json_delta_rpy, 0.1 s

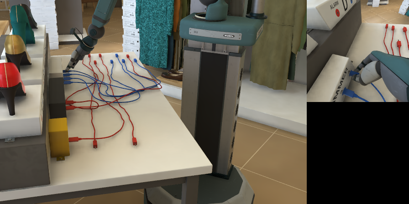R 184 -627 40, 65 -31 -70, -73 -52 -45, 0, tips 13 37 124, 16 59 126, 7 45 63. Base. Camera 1583 371 628, -85 -34 -41, -38 93 2

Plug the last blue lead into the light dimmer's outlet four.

{"arm": {"position": {"x": -0.1, "y": 0.6, "z": -1.9}, "rotation": {"roll": -1.3, "pitch": 0.7, "yaw": 1.2}}}
